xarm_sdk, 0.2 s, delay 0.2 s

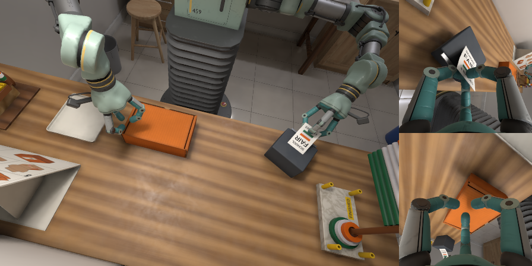R 623 -133 117, 8 18 -98, -100 3 -7, 24, tips 0 -20 132, 17 10 132, -17 10 132. L 489 438 102, 65 -41 -64, 54 -35 77, 0, tips 0 10 132, 6 -3 131, -6 -3 131. Base. Camera 889 94 633, -50 -1 -87, -21 97 11
right.set_servo_cartesian([622.7, -132.6, 117.4, -175.8, 10.3, -90.7])
right.set_gripper_position(144)
right.move_thumb(0.0, -20.3, 132.3)
right.move_index(17.4, 9.8, 132.5)
right.move_middle(-17.2, 9.9, 132.4)
left.set_servo_cartesian([488.9, 438.0, 102.5, 130.1, -0.2, 57.7])
left.set_gripper_position(0)
left.move_thumb(0.0, 9.8, 132.1)
left.move_index(5.7, -2.9, 131.1)
left.move_middle(-5.7, -2.9, 131.4)
base.move(0.0, 0.0, 0.0)

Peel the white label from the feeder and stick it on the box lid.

right.set_servo_cartesian([622.6, -132.4, 117.2, -175.8, 10.3, -90.7])
right.move_thumb(0.0, -20.1, 132.1)
right.move_index(17.7, 9.8, 132.7)
right.move_middle(-17.5, 10.0, 132.6)
left.set_servo_cartesian([501.4, 405.0, 134.7, 129.7, 0.0, 59.2])
left.move_thumb(0.0, 2.9, 126.9)
left.move_index(-3.3, 1.6, 124.1)
left.move_middle(3.6, 1.7, 123.6)
base.move(0.3, 0.0, 0.0)
